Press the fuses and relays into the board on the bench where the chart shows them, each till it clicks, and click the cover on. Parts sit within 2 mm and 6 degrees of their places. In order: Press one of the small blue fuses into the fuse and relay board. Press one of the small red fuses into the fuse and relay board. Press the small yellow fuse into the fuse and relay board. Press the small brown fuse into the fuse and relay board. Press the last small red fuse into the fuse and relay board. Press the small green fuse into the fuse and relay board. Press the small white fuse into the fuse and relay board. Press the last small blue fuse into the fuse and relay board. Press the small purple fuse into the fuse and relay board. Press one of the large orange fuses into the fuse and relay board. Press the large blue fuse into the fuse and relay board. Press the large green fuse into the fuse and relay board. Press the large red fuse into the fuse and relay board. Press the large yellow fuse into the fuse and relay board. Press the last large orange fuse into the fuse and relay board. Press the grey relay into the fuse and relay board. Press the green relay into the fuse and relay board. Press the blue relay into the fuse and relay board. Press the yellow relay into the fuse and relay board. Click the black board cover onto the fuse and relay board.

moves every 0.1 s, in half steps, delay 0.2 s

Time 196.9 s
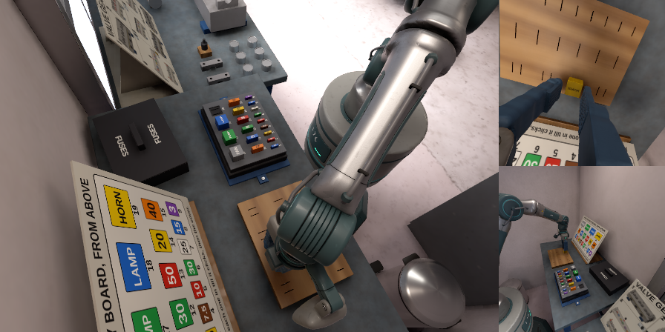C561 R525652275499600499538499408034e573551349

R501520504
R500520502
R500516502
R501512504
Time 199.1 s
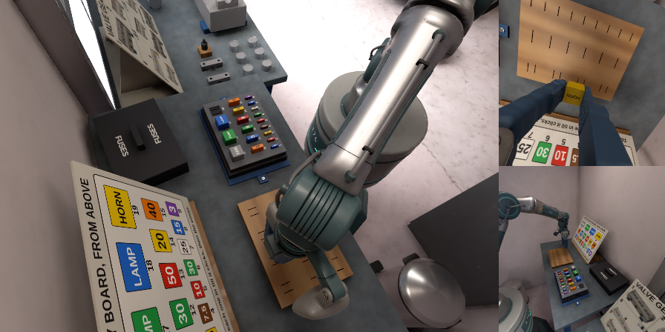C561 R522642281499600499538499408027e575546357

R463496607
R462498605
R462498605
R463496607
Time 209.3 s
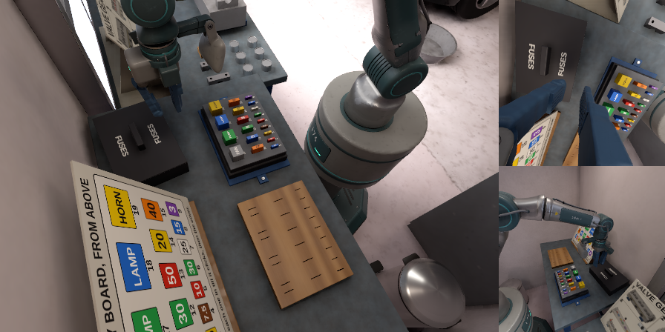C561 R458629353500600500589500545028e548552381

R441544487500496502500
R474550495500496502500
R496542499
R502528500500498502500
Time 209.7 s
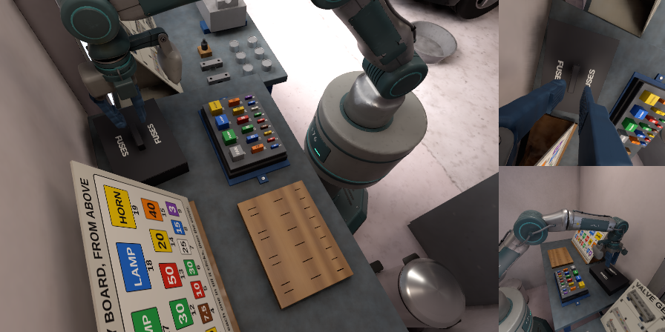C561 R445637350501600500588499547028e535564377

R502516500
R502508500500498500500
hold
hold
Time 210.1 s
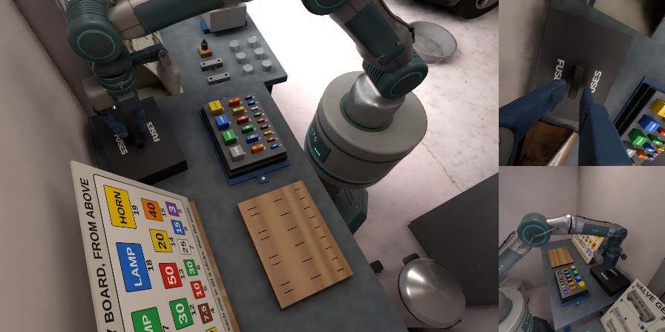C561 R445643349500600500588500548028e535565377

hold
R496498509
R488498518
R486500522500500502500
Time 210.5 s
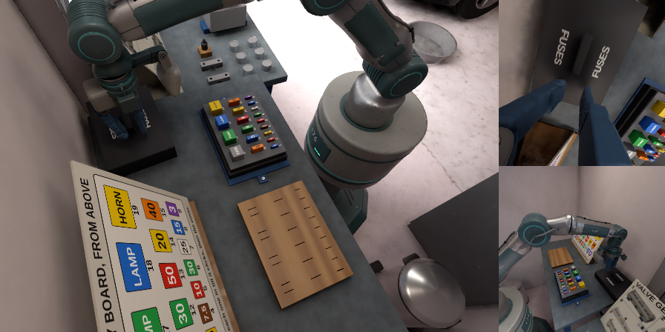C561 R444643350500600500587500549028e534565377

R488500520
R491498515
R494498509
hold
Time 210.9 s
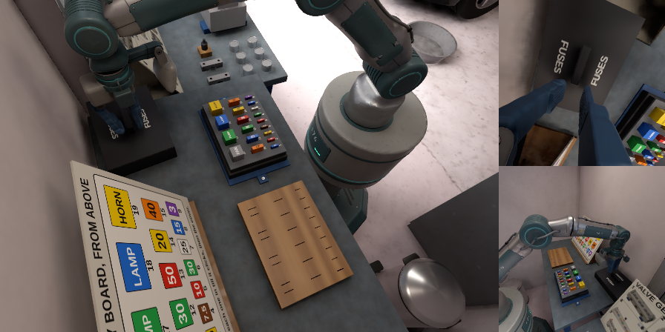C561 R441643354500600500587500549028e532566379

hold
hold
R499496508
R493496515500502500500
R487496524500504500500
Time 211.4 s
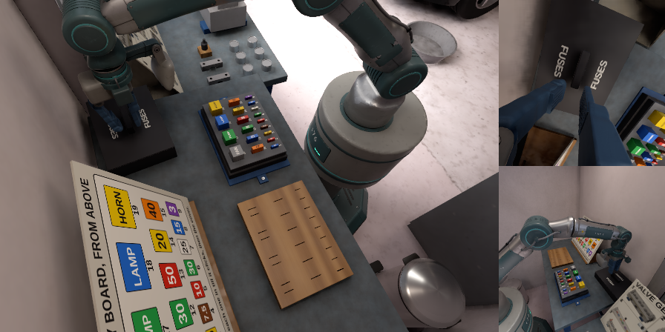C561 R441643354499600500587501549028e532567379

R483496527500504500500
R485496526500504502500
R488498520500504502500
R495496513500504500500
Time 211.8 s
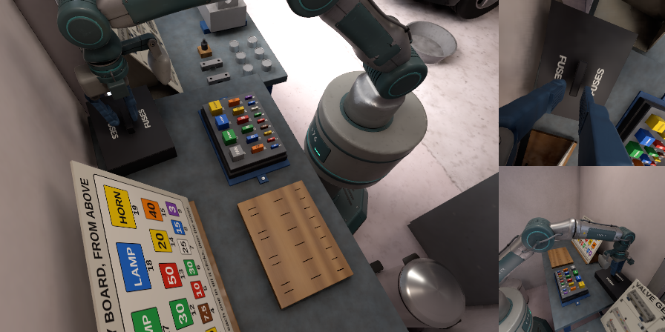C561 R437643360499600500589501546028e530569381

R499498506
hold
hold
hold
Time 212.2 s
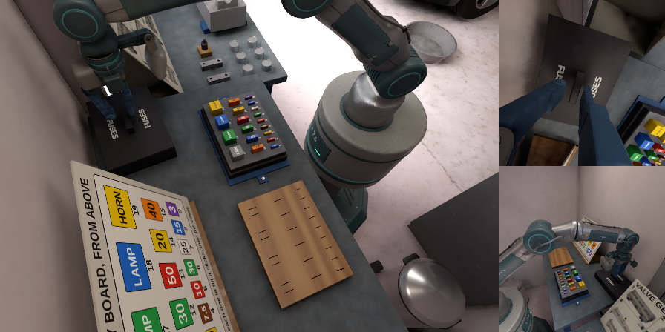C561 R436643362499600500590501545028e529570382

R502504498
R504514499
R504522499
R502524500
R500526500
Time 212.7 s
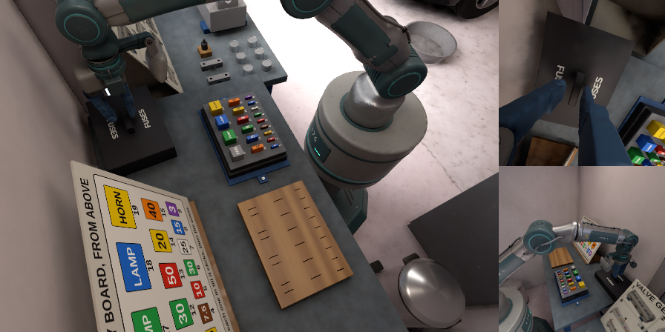C561 R436647361499600500589501545028e529570382

R500524500
R500516498
R500508498
R500504500
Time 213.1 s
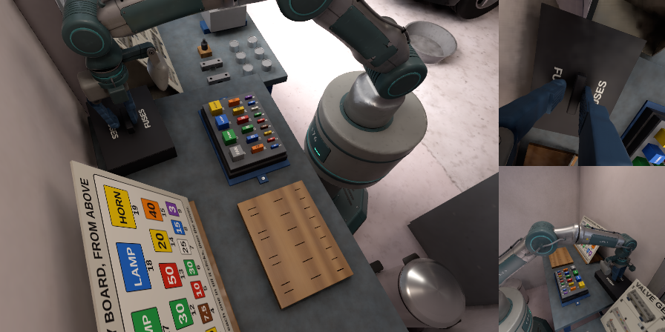C561 R435651361500600500589500545028e527571382

R500500500
R502498500500500502479
hold
hold
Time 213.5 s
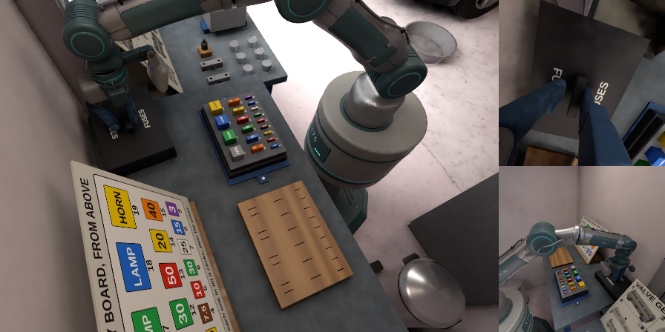C561 R435652361499600500589501545028e527571382

hold
hold
hold
hold
hold
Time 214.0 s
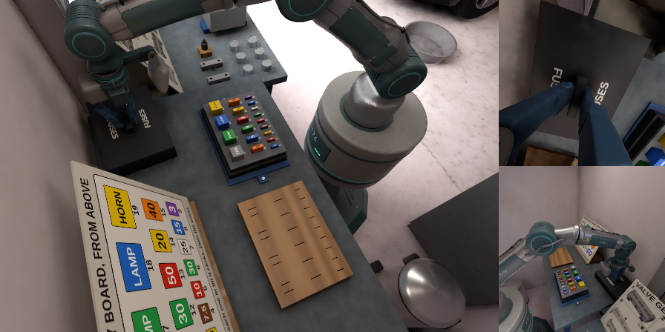C561 R435652361499600500589501545015e527571382

R502486500
R502476500
R502460500
R502448500
R508434500
R522426500
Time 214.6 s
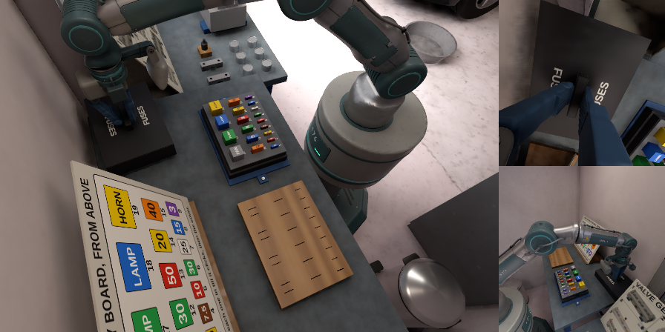C561 R435647361499600500589501545015e528570382

R555434500
R587450500500502500500
R608472500
R614488501500502498500
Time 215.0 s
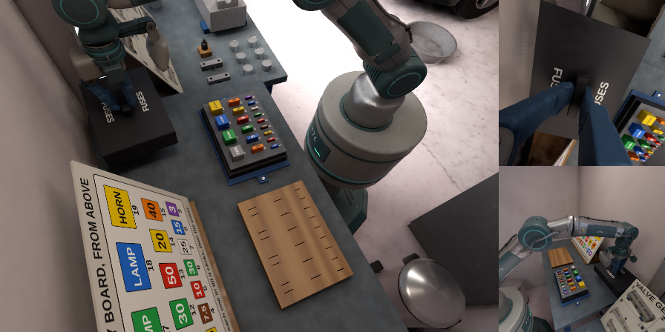C561 R446633361498600500590502544015e539559383

R614498501500502498500
R614498501500504498500
R616496502
R616494502
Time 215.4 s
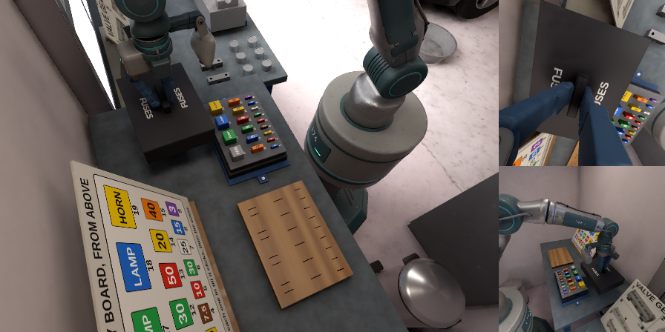C561 R470632361498600500591502542015e560544386

R614494499500502498500
R612496501
R596498500498502498500
R575498500498504498500
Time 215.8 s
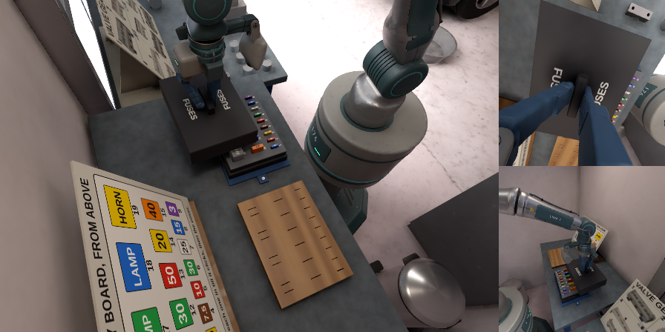C561 R494632362498600500591502541015e580536390

R553500502
R536502501500502498500
R520502500
R510502500
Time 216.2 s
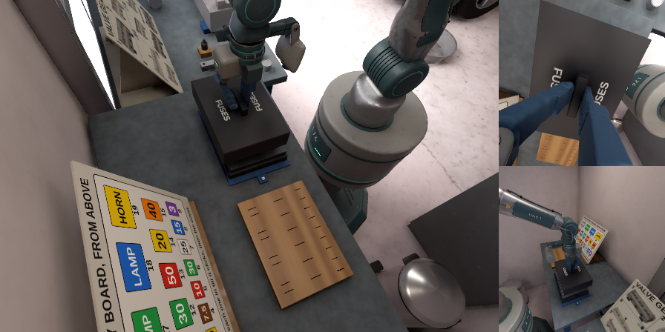C561 R506632362499600499592501539015e589533393

hold
hold
hold
R502506502500502500500
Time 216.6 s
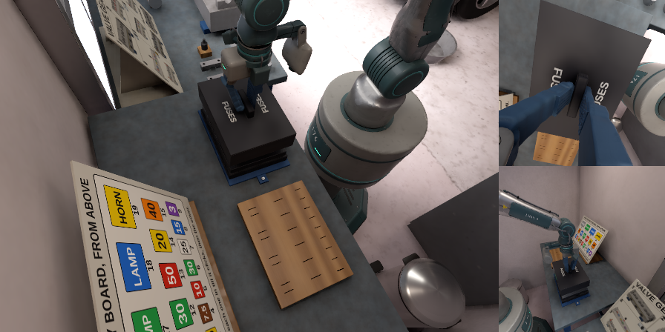C561 R507633362499600500592501539015e590533393

R500516502
R500524502
R502526500
R502526500
R504524501
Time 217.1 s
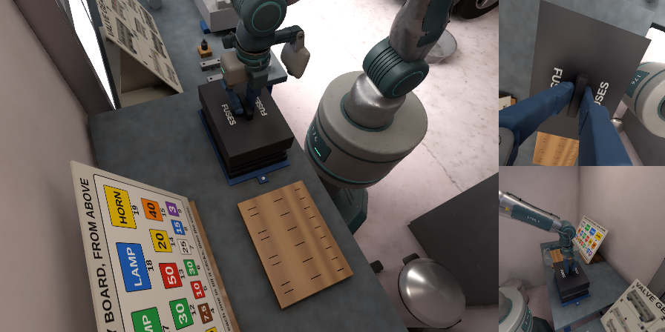C561 R507637362500600500592501538015e588534392

R502520502
R502514500
R502512500
R502512500
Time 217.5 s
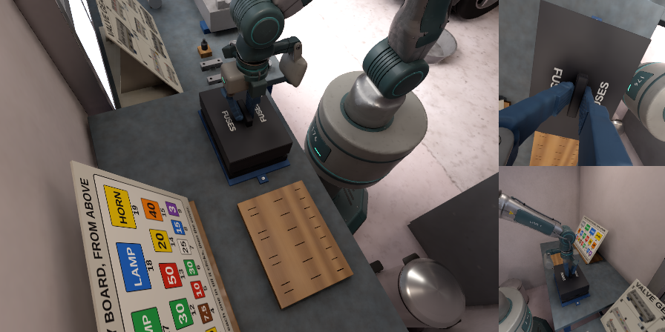C561 R507643362499600500592501538015e585534392

R502510502
R502508502
R502512500
R502516500
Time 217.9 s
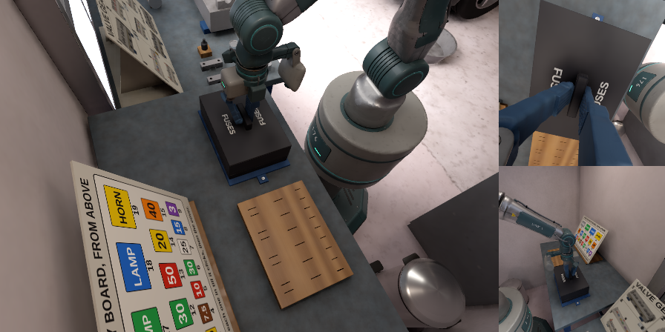C561 R507645362499600500592501538015e585534391

hold
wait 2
R502508502
R502502502
R502496502
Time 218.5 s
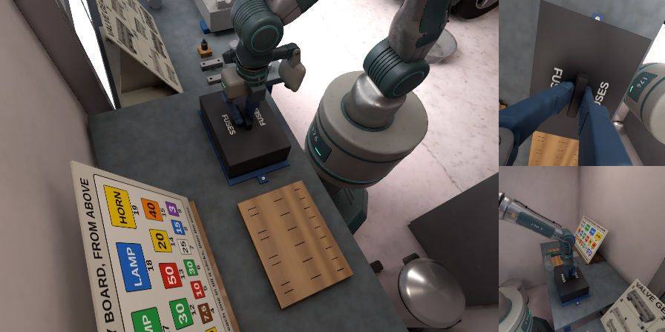C561 R507645362499600500592501538015e584534391

R502492502
R502490502
hold
hold
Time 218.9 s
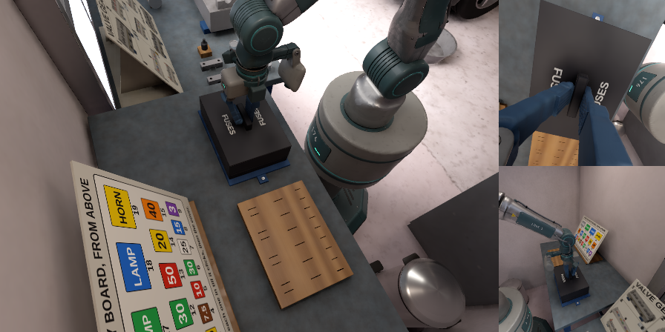C561 R507645362499600500592501538015e585534391

R502494502
R502498502500500500519
R502500502
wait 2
R502496500
R504488501
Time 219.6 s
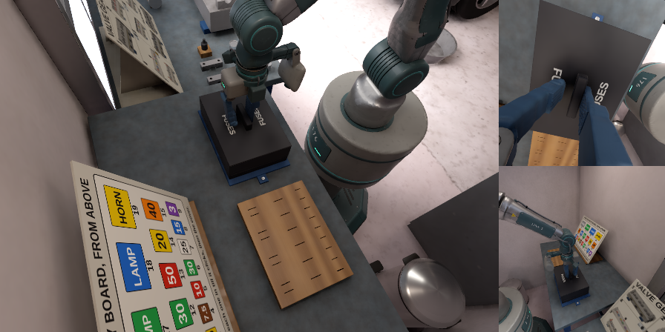C561 R507646362499600500592501538034e584534391

R504476501
R504460501
R507448503
R521436508
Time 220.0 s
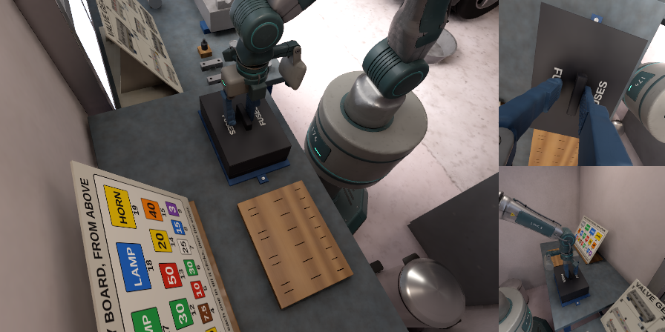C561 R507642362499600500592501538034e587534392

R536428515
R559430523
R572440530
R570452529
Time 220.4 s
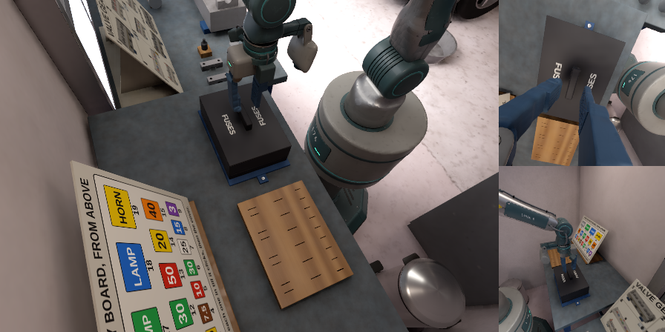C561 R515627365499600499592501538034e599532397

R557464523
R538476515
R523486508
R511492504
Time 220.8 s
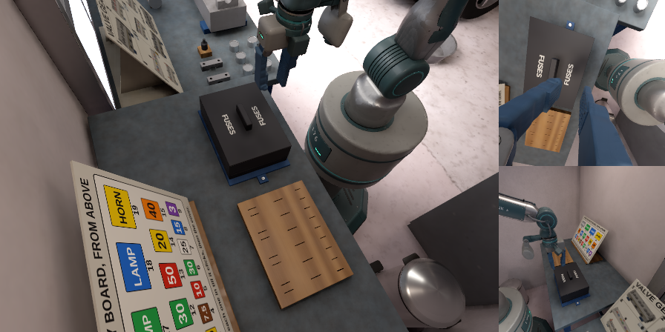C561 R527619370499600499592501538034e613532402

hold
hold
hold
hold
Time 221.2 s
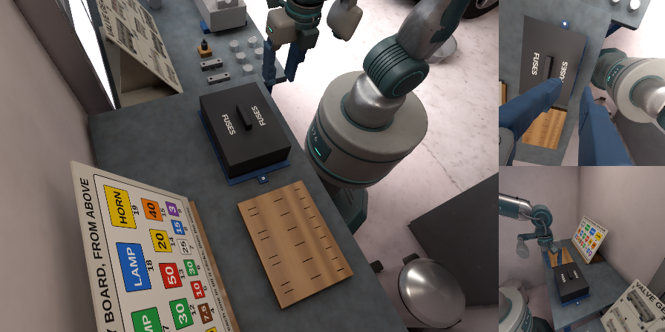C561 R528618370499600500592501538034e614532402

hold
hold
hold
hold
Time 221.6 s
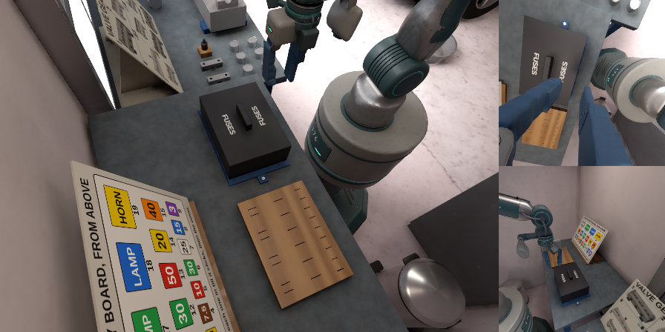C561 R528618370499600500592501538034e614532402

hold
hold
hold
hold
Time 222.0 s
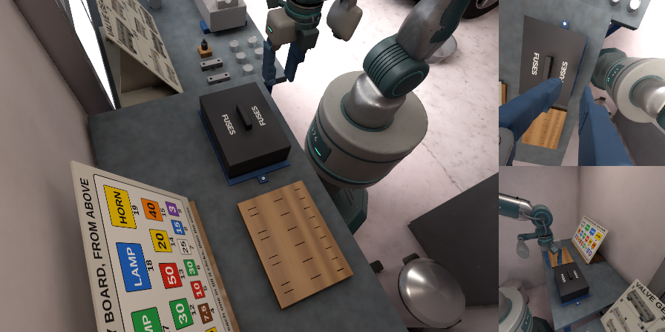C561 R528618370499600500592501538034e614532402

done
